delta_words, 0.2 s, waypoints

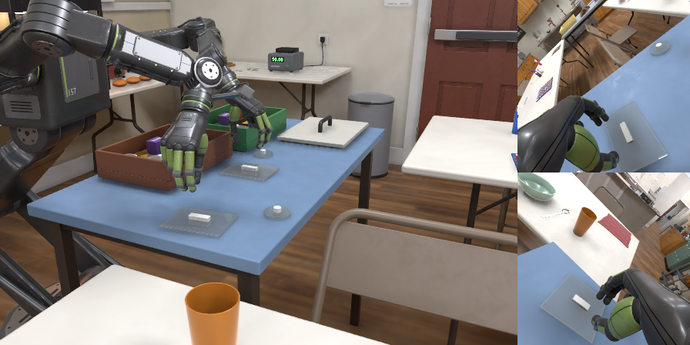R -134 336 882, -2 100 -3, -28 -3 -96, 25, tips 15 27 124, 24 67 125, 6 67 126, -10 40 66, -21 40 59. L -29 338 1178, 0 100 1, -92 0 39, 51, tips 15 -14 124, 24 -80 126, 6 -80 125, -10 -40 66, -22 -39 60. Base. Camera 417, 0 34 94, 100 1 0

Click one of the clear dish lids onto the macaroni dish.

R right 11 down 29 near 22 tipaway 1 cw 3 tipright 1 close 1i500500500m500500500r500500500l500499500 L right 5 down 28 near 20 cw 3 tipright 1t500501500i500500499m500500500r500500500l500500500 B500500500
